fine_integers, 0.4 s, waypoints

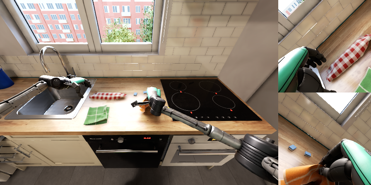R 585 -63 284, 49 1 -87, 87 0 49, 0, tips 13 39 125, 20 54 126, 3 53 127, -13 47 122, -27 49 109. L 622 346 308, 23 -6 -97, -94 24 -24, 73, tips 15 -3 125, 21 -90 125, 4 -91 126, -13 -91 122, -28 -93 108. Base. Head 0 39. Camera 88 0 732, 77 0 -63, 0 -100 0
58483,-6298,28426,19344,19332,5207,0,1307,3925,12505,1978,5412,12649,257,5297,12686,-1286,4731,12200,-2716,4900,10921,62160,34647,30840,-18275,23584,-2826,7252,1502,-293,12464,2112,-9028,12542,433,-9062,12569,-1280,-9144,12187,-2796,-9303,10784,0,0,0,6,6797

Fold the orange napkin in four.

54006,-6284,26921,19025,19036,5625,0,1810,6599,11356,2027,3871,12024,410,4386,12225,-1276,4744,12177,-2706,4899,10922,62155,34644,30822,-18275,23583,-2819,7223,1511,-343,12473,2108,-9048,12540,438,-9031,12567,-1276,-9117,12185,-2787,-9312,10781,10,1,0,31,6812
